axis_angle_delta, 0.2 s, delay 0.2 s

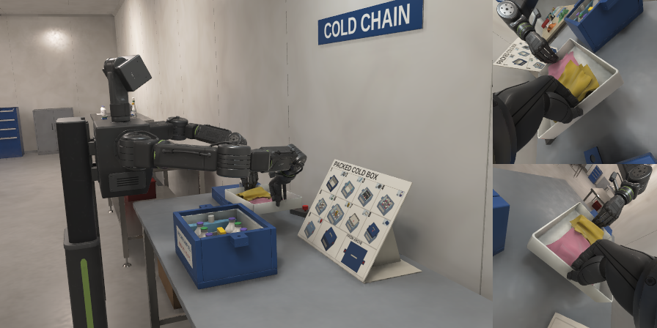R 548 -157 122, 0 0 -100, -10 100 0, 0, tips 12 35 105, 15 45 105, 4 45 105, -11 45 103, -24 45 92. L 525 102 123, 0 0 -100, -9 100 0, 0, tips 13 -34 104, 15 -44 105, 4 -45 105, -10 -45 103, -24 -44 92. Base. Camera -74 -1621 563, 33 93 -18, 94 -34 -4

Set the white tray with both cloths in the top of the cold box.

right position: -4.0 -0.1 4.5; rotation: -0.01 -0.04 -1.00 1.8; thumb: 0.4 2.6 -1.3; index: 0.2 -1.3 -0.6; middle: 0.0 -0.7 -0.4; ring: 0.1 -0.6 -0.3; little: 0.1 -0.2 -0.1
left position: -3.2 0.0 4.4; rotation: 0.00 -0.01 -1.00 1.8; thumb: 0.3 -2.4 -1.2; index: 0.1 1.4 -0.6; middle: 0.0 0.8 -0.4; ring: 0.1 0.5 -0.2; little: 0.1 0.2 0.0
base: 0.0 0.0 0.0
